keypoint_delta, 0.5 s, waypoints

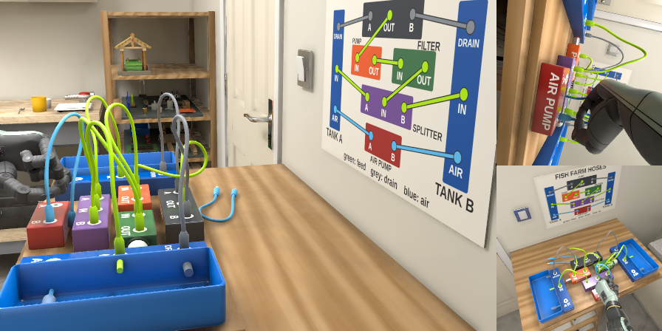R -325 267 835, 63 40 -67, 76 -13 63, 0, tips 22 46 130, 25 63 132, 8 54 76, -14 52 67. Base. Camera 371, 0 25 97, 100 0 0

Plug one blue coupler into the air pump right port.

R500502501494501495505499504t500491499i498513499m500498511r500497512 B500500500
